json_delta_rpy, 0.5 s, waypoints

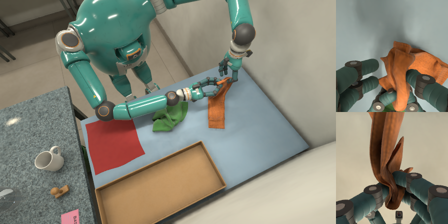R 568 221 154, 34 94 0, -94 34 -7, 1, tips 0 -9 147, 12 7 148, -12 12 148. L 568 266 179, -1 1 -100, 95 -30 -1, 31, tips 0 24 145, 12 -23 147, -12 -23 146. Base. Camera 826 -230 833, -39 23 -89, 60 80 -5

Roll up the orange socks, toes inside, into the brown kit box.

{"right": {"position": {"x": 0.9, "y": 0.0, "z": 8.7}, "rotation": {"roll": -2.6, "pitch": -3.9, "yaw": 1.1}, "grip": 0.00, "thumb": {"thumb_x": 0.0, "thumb_y": 20.8, "thumb_z": -10.9}, "index": {"index_x": 0.0, "index_y": -17.9, "index_z": -8.4}, "middle": {"middle_x": 0.0, "middle_y": -16.8, "middle_z": -7.3}}, "left": {"position": {"x": 5.3, "y": 28.9, "z": 18.4}, "rotation": {"roll": 1.0, "pitch": 0.0, "yaw": 0.0}, "thumb": {"thumb_x": 0.0, "thumb_y": 0.1, "thumb_z": -0.1}, "middle": {"middle_x": 0.0, "middle_y": -0.6, "middle_z": -0.5}}, "base": {"forward": 0.1, "left": 0.2, "turn_left": 0.0}}
